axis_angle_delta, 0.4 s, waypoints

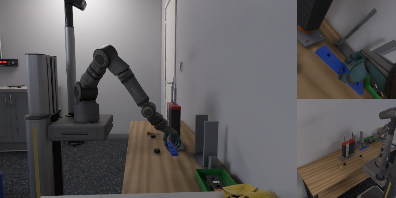R 494 -134 71, 3 0 -100, 100 6 3, 24, tips 13 20 104, 19 57 105, 5 57 105. Base. Camera 351 -1188 438, 3 99 -13, 100 -3 0

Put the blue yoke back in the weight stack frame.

position: -2.5 8.1 13.7; rotation: -0.06 0.71 -0.70 0.7; gripper: 0.9; thumb: 0.2 2.6 -0.9; index: -0.1 -1.4 -0.4; middle: 0.0 -1.2 -0.4
base: 0.0 0.0 0.0
